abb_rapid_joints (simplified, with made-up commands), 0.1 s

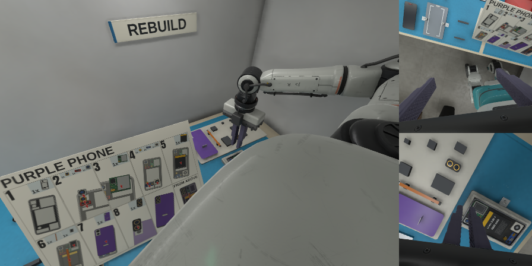R joints 95 102 -109 114 -97 78 106, 291 -502 77, 0 0 -100, -100 5 0, 13. L joints 160 33 -116 91 -34 107 -127, 328 176 510, 0 0 -100, 0 -100 0, 128. Torso joints 389. Base. Head -51 44. Camera 121 -64 562, 45 -56 -69, -78 -63 0
T_ROB_R: MoveAbsJ [95.2,102.5,-109.2,114.5,-97.0,77.7,106.1], v10, fine, tool0;
T_ROB_R: g_MoveTo 13.0;
T_ROB_L: MoveAbsJ [160.0,33.0,-116.0,91.1,-33.8,107.2,-126.9], v10, fine, tool0;
T_ROB_L: g_MoveTo 128.0;
Set_torso [388.8];
Set_base [0.0,0.0,0.0];
Set_head [-51.0,44.0];

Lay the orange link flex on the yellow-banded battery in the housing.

T_ROB_R: MoveAbsJ [94.2,95.5,-107.4,107.5,-94.3,77.7,85.6], v300, fine, tool0;
T_ROB_R: g_MoveTo 14.5;
